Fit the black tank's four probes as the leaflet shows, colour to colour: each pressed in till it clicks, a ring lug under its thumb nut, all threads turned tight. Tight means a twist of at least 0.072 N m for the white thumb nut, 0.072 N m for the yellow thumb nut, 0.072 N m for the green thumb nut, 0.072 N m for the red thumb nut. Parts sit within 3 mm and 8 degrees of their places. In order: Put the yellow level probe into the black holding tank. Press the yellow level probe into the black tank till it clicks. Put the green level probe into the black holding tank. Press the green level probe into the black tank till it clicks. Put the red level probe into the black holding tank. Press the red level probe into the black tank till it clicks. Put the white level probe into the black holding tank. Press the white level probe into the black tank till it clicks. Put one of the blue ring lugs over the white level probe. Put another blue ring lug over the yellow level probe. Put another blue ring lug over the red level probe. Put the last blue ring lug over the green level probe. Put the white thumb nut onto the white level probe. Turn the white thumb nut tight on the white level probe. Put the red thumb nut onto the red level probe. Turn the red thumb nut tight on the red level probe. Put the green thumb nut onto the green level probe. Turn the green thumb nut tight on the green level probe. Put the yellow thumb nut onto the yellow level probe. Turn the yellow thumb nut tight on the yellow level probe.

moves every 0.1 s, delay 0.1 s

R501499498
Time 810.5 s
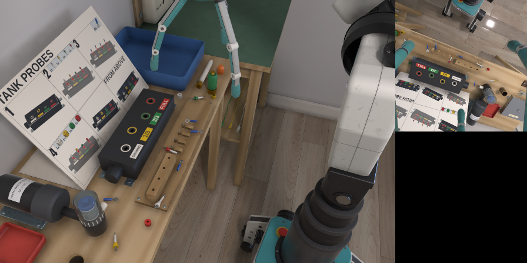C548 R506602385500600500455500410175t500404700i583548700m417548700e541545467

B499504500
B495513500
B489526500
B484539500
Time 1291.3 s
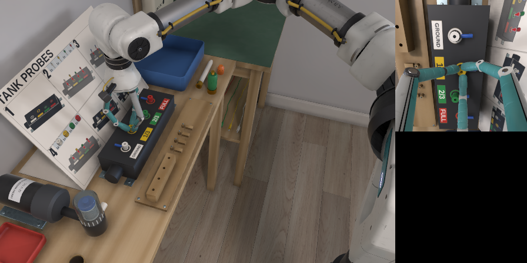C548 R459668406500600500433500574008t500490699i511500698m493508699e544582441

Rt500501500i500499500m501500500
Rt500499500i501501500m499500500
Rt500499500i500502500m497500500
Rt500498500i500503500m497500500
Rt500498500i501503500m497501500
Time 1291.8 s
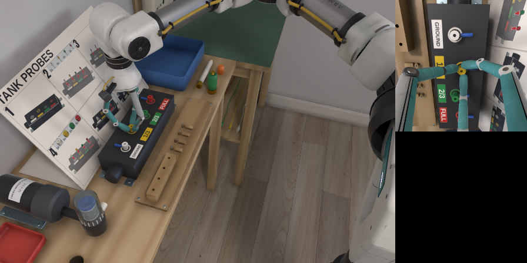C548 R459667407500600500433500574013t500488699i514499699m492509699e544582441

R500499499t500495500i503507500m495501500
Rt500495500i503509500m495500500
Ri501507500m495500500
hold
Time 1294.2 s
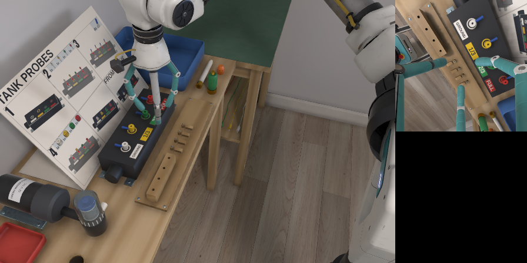C548 R481644399499600500479499598059t500464700i531518700m469518700e560567447

R522484492
R511492495
hold
hold
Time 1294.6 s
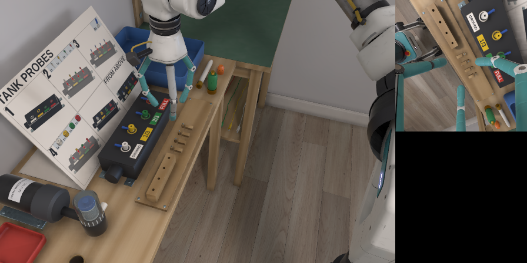C548 R487640397500600500479500598059t500464700i531518700m469518700e563566448

hold
hold
hold
hold
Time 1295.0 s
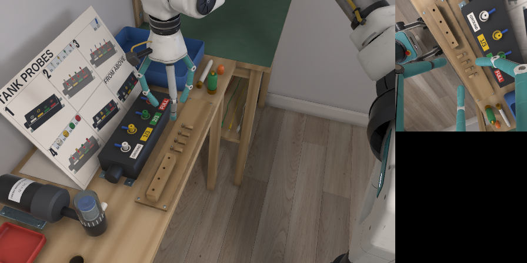C548 R487640397500600500479500598059t500464700i531518700m469518700e563566448

hold
hold
hold
hold
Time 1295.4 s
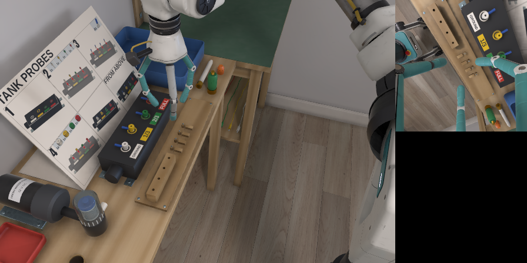C548 R487640397500600500479500598059t500464700i531518700m469518700e563566448

done
